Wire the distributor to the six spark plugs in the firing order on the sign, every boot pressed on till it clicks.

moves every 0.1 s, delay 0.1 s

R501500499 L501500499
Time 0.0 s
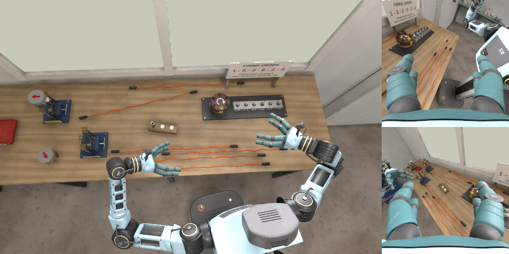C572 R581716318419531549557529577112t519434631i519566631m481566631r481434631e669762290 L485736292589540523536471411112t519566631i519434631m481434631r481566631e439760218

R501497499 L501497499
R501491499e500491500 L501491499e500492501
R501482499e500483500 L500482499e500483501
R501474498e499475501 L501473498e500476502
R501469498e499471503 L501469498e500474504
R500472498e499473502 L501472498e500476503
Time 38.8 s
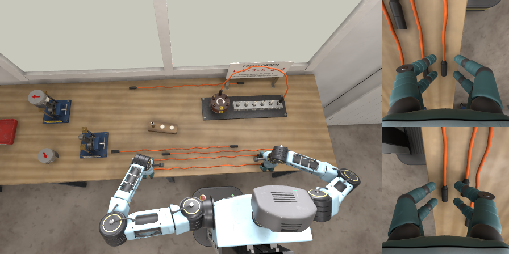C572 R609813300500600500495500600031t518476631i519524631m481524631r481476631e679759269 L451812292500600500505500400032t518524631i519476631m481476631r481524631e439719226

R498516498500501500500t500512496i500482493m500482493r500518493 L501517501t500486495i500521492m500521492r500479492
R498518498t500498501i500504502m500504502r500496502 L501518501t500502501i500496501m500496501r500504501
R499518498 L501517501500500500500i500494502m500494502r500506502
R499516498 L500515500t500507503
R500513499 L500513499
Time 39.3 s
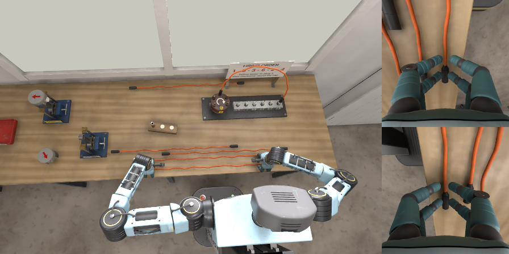C572 R608819299500600500497500600017t518482630i519515630m481516630r481484630e677762268 L451819293500600500505500400016t518517630i519485629m481485629r481515629e438722230

R501510499 L501510499
R501508499t500504500i500495500m500495500r500505500 L501508499t500495500i500505500m500505500r500496500
R501506499 L501506499i500505500m500505500
R501507500t500504500 L501507499r500495500
Rt500504500i500495500m500495500r500505500 Lt500495500i500505500m500505500r500496500
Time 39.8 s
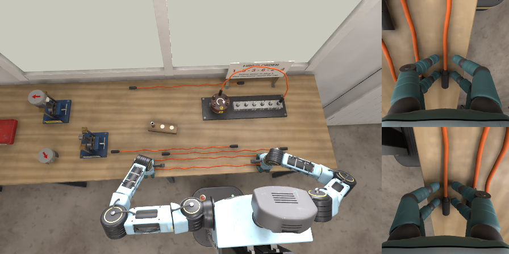C572 R607823299500600500497500600019t518483631i519518631m481517631r481481631e677763267 L451823293500600500505500400020t518519631i519482631m481482631r481518631e438723232

Rt500504500i500495500m500495500r500505500 Lt500495500i500505500r500496500
Rt500504500i500494500m500495500 Lt500495500i500505500m500505500r500495500
Rt500504501m500495500 Lt500494500i500505500m500501500r500501500
Rt500504501i500494500m500499500r500503500 Lt500494500i500505500r500501500
Rt500505500i500494500r500501500 Lt500494500i500505500
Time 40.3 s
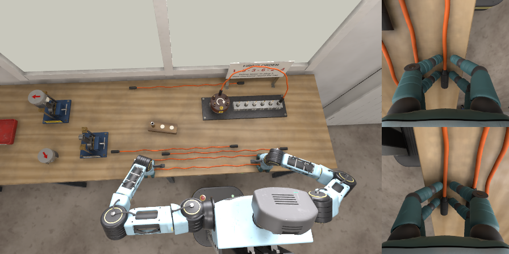C572 R607823299500600501497499600010t518488631i519514632m481514632r481482631e676763267 L451823292500600500505500400011t518516631i519488631m481483631r481515631e438723232

Rt500506500i500494500 Lt500494500i500505500
Rt500506499i500493499 Lt500493500i500506500
Rt500507499i500493499 Li500506500
R500507502t500503498i500496498m500497499r500502499 Lt501492499i500507499
R500505502t500517491i500476487m500476488r500523489 L500505504t501491499i500508499
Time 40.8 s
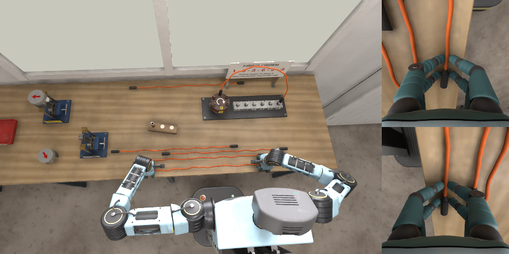C572 R607823299499600500496500600004t518490632i519511632m481514632r481482632e677762267 L451822292501600500505500400005t518514633i519492632m481483631r481516631e438723232

R500501502t500530481i500459469m500459471r500541473 L500502503t500495498i500504498m500502499r500498499
R500494502t500538471i500451452m500452455r500549457 L500495503t500481490i500525485m500523489r500477489
R500485502m500453456r500548458 L501487502t500467480i500541466m500541473r500459473
R500476500 L502477500t500460470i500549448m500548458r500452457
R500471498r500547459 L503471498r500452457e501493486
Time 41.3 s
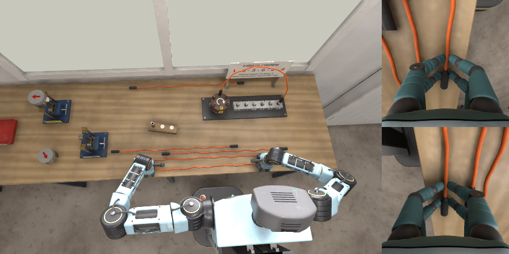C572 R607821300500600500497500600004t518490631i519510632m481512631r481485630e677762268 L451821293501600500505500400004t518513633i519493632m481487630r481514631e438723231

R499473497 L503472498
R498477498 L503477499m500546459
R498486500 L502486500
hold
hold
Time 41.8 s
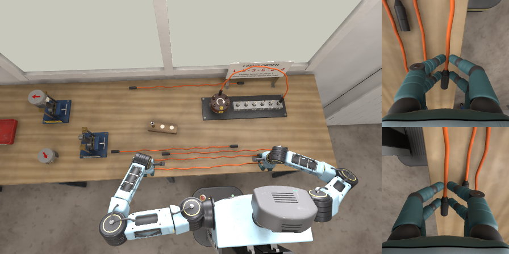C572 R606810299500600500497500600003t518490631i519510632m481512631r481485630e677760270 L452811293500600500505500400003t518513632i519494632m481487630r481514631e439720226

hold
hold
R503494501500502501500 L502493501500500498500i500548449
R505487504499503502500 L504486505499499496500
R511478512498507504500 L508478513498499491500
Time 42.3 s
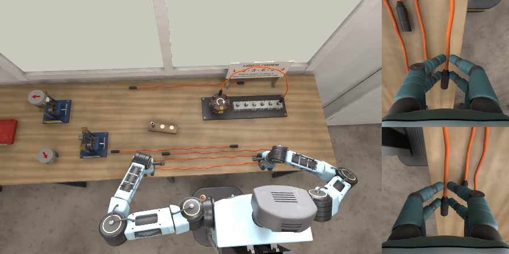C572 R607809299500600500497500600003t518490631i519510632m481512631r481485630e677760270 L452810293501600500505500400003t518513632i519494632m481487630r481514631e439720226

R516472520497511507500 L513473522498499486500
R522468530497514510500 L521470532499498482500
R524467537498514511500 L528469540500498480500
R522470539500513513500 L533469543502498481500
R518474539502512513500 L536470543504497482500
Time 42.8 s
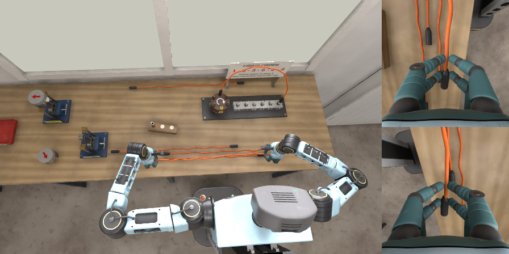C572 R613798309489599497513505599003t518490631i519510632m481512631r481485630e682752269 L459798304521598498507497400003t518513632i519494632m481487630r481514631e438722232

R512479535503512513500 L540471541506496483500
R506483532505511513500 L543473539507495484500
R500487529506510513500 L546474537508494485500
R495489527507510512500 L547475535509493486500
R491492525508510512500 L549476534509493486500
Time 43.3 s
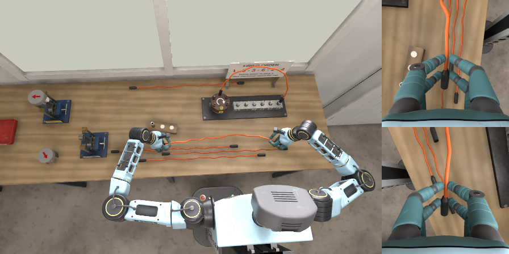C572 R617788326469595504529505596003t518491631i519510632m481512631r481485630e685747267 L476786323545589508513502401003t518513632i519494632m481487630r481514631e438726244

R488493523510510512500 L550477532509492487500
R486495523511510512500 L551479532510491487500
R484495523511510512500e499505499 L552481531510489487500
R482496524512510512500 L553483531511488487500
R482495525513511513500 L553485531511487487500
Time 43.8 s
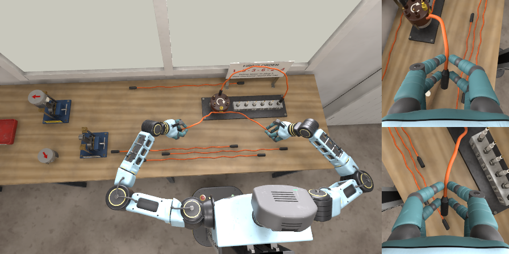C572 R611785337455586522543499590004t518491631i519510632m481511631r481485630e684749267 L498776339559577526526512404003t518513632i519494632m481487630r481514631e439729253

R482495526515512513500 L553487532511486486500e508506524
R484496527515513513500 L551490531511485486500
R484499527516513512500 L549494530511484486500
R485502527515513512500 L547498529511484487500
R486503526516513512500 L546501528511484487500
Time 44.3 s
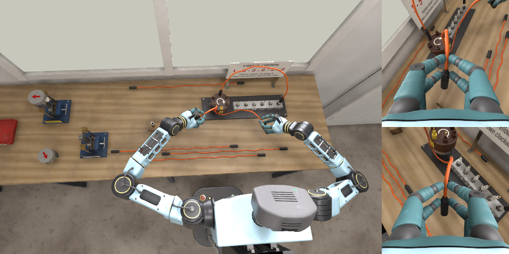C572 R603783350446570547559492580003t518491631i519510632m481512631r481485630e682754266 L521770354564559549549519415003t518513632i519494632m481487630r481514631e443732263

R487503526516514512500 L545503526511485486500
R489504526516515511500 L543504525511485486500
R490503526515515511500 L541504524510484486500
R491503526515515511500 L536504524510483486500
R491502526515515511500 L532503524510483485500
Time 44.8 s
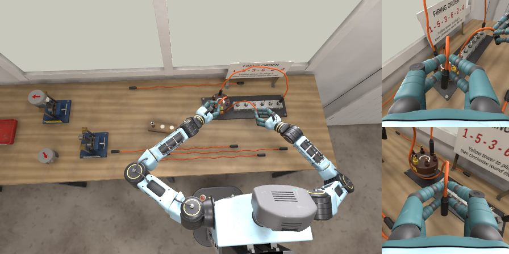C572 R598785363448547571576488564003t518491631i519510632m481512631r481485630e674767264 L540771368559538571570519431003t518513632i519494632m481487630r481514631e452744275

R492503525515515510500 L528504523509483485500
R493502523515515510500 L525504522509483486500
R494502522514515509500 L522505521508483487500
R494502520513514509500 L520504519507484487500
R495503519511513508500 L517504517506486489500
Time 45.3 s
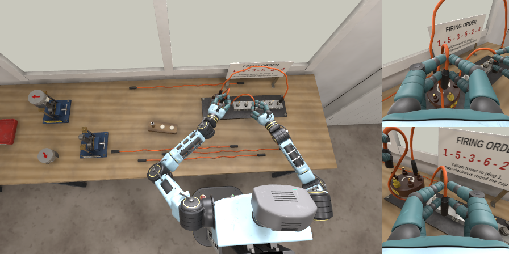C572 R595785375460523589590490543003t518491631i519510632m481512631r481485630e654784260 L552772379546517587587509452003t518513632i519494632m481487630r481514631e474771277

R495502518510512507500 L515504516506488490500
R496502516508510506500 L513504515505490492500
R496502515506508505500 L511503514504491493500
R496502513504506503500 L509503512
R496502512503504502500 L507502511502496498500e523500503
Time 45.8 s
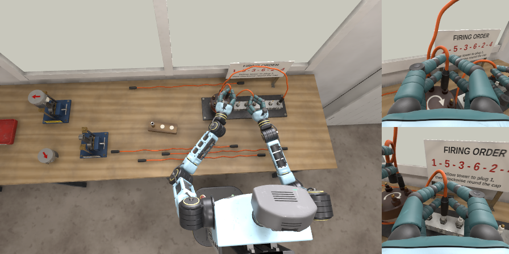C572 R593786383474507596596495527003t518491631i519510632m481512631r481485630e632792258 L558774388532505595595498468003t518513632i519494632m481487630r481514631e497783274

R497501508 L504501507
hold
hold
Rt500537472
hold
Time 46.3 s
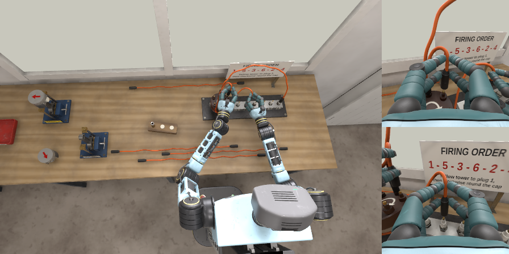C572 R593786387477504597597496523003t518491631i519511632m481512631r481485630e626791260 L560774391528503596596497472003t518513632i519494632m481487630r481514631e503783274

hold
hold
hold
hold
R499498498
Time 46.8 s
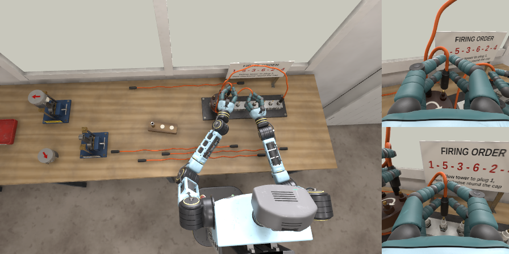C572 R593786387477504597597496523003t518491631i519511632m481512631r481485630e626791260 L560774391528503596596497472003t518513632i519494632m481487630r481514631e503783274

L499499499
R499499499
hold
hold
hold
R499504500 L500505500
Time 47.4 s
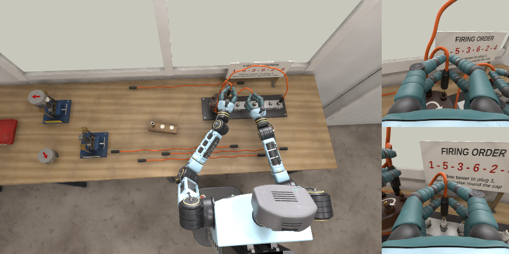C572 R592786387477504597597496523003t518492631i519511632m481512631r481485630e626791260 L560774391528503596596497472003t518513632i519494632m481487630r481514631e502783274

R499509501 L500510501
R499513501t500536473 L500514500
R500513500 L500514499
R500513499 L500513499
R500513499 L500513499
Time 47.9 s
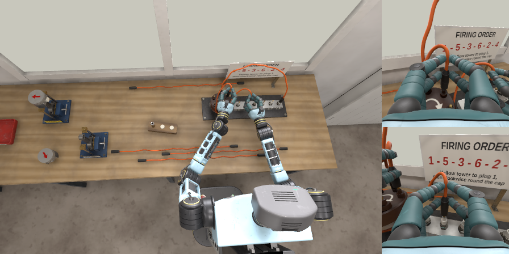C572 R592791388477504597597496523003t519492631i519511632m481512631r481485630e625791260 L560779391528503596596497472003t518514633i519494632m481487630r481514631e505784273

R500515499 L499515499
R500516499 L499516499
R500517499 L500517499
R500517500 L500517500
R500519501 L500518501
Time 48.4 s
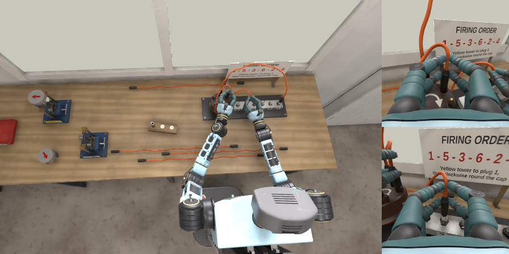C572 R592795387477502597597496523003t519492630i519511632m481512631r481486630e624791260 L560784391528502596596498472003t518514632i519494632m481487630r481513631e510785270

R500520501 L501517502
L500517502
hold
R500513503 L500514502
R500509503 L501511502496500500500
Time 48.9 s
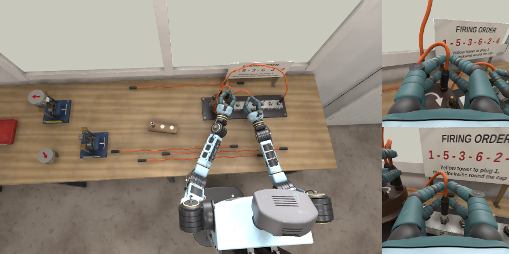C572 R592796387477501597597496523003t519492630i519511632m481512631r481486630e623791260 L560784390528500596596498472003t518514632i519494632m481487630r481513630e513785269

R500505502 L501506503
R500501502 L501502502
R500500502 L500502502
hold
hold
